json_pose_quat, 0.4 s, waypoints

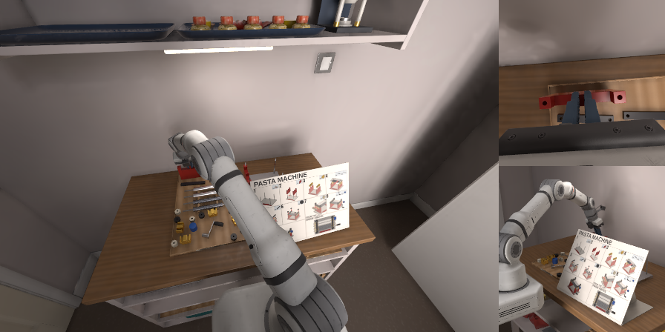R 782 319 957, 37 1 -93, 3 -100 0, 8. Base. Camera 6 135 1608, 73 -14 -67, -18 -98 0
{"arm": {"position": [0.782, 0.319, 0.957], "rotation": [0.003, -0.982, -0.016, -0.190], "gripper": 0.008}, "base": [0.000, 0.000, 0.000]}

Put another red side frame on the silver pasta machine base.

{"arm": {"position": [0.774, 0.291, 1.027], "rotation": [-0.007, -0.982, 0.040, -0.182], "gripper": 0.000}}
